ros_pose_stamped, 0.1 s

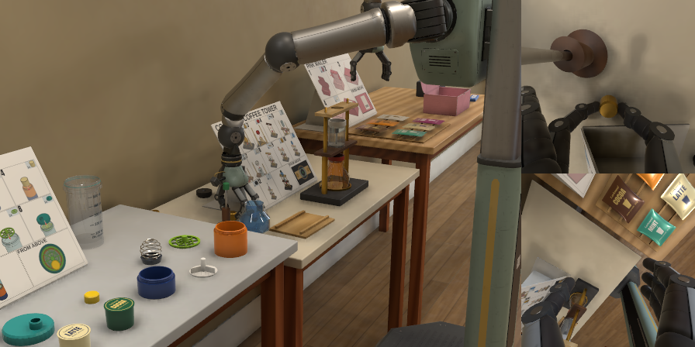R 450 -397 330, -1 0 -100, -79 -62 1, 100, tips 0 -59 145, 23 58 147, 0 58 147, -23 57 147. L 580 334 21, 0 2 -100, 99 -12 -1, 21, tips 0 21 144, 23 -100 131, 0 -18 145, -23 -101 131. Base. Camera -481 2008 732, 48 -83 -29, -87 -50 -1
right_pose: {position: {x: 0.4497, y: -0.3966, z: 0.3305}, orientation: {x: 0.900, y: -0.437, z: -0.004, w: 0.001}}
right_gripper: {position: 0.0997}
right_thumb: {thumb_x: 0.0000, thumb_y: -0.0594, thumb_z: 0.1452}
right_index: {index_x: 0.0230, index_y: 0.0581, index_z: 0.1469}
right_middle: {middle_x: 0.0000, middle_y: 0.0580, middle_z: 0.1472}
right_ring: {ring_x: -0.0230, ring_y: 0.0573, ring_z: 0.1470}
left_pose: {position: {x: 0.5797, y: 0.3343, z: 0.0209}, orientation: {x: -0.750, y: -0.662, z: -0.004, w: 0.007}}
left_gripper: {position: 0.0214}
left_thumb: {thumb_x: 0.0000, thumb_y: 0.0212, thumb_z: 0.1441}
left_index: {index_x: 0.0230, index_y: -0.1002, index_z: 0.1314}
left_middle: {middle_x: 0.0000, middle_y: -0.0179, middle_z: 0.1451}
left_ring: {ring_x: -0.0230, ring_y: -0.1006, ring_z: 0.1305}
base: {forward: 0.0000, left: 0.0000, turn_left: 0.000}

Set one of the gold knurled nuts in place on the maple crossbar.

right_pose: {position: {x: 0.4496, y: -0.3966, z: 0.3305}, orientation: {x: 0.900, y: -0.437, z: -0.004, w: 0.001}}
right_gripper: {position: 0.1005}
right_index: {index_x: 0.0230, index_y: 0.0575, index_z: 0.1468}
right_middle: {middle_x: 0.0000, middle_y: 0.0584, middle_z: 0.1471}
right_ring: {ring_x: -0.0230, ring_y: 0.0576, ring_z: 0.1470}
left_pose: {position: {x: 0.5798, y: 0.3342, z: 0.0212}, orientation: {x: -0.750, y: -0.661, z: -0.003, w: 0.007}}
left_gripper: {position: 0.0055}
left_thumb: {thumb_x: 0.0000, thumb_y: -0.0028, thumb_z: 0.1341}
left_index: {index_x: 0.0230, index_y: -0.0932, index_z: 0.1374}
left_middle: {middle_x: 0.0000, middle_y: 0.0151, middle_z: 0.1281}
left_ring: {ring_x: -0.0230, ring_y: -0.0945, ring_z: 0.1356}
base: {forward: 0.0001, left: 0.0000, turn_left: 0.000}
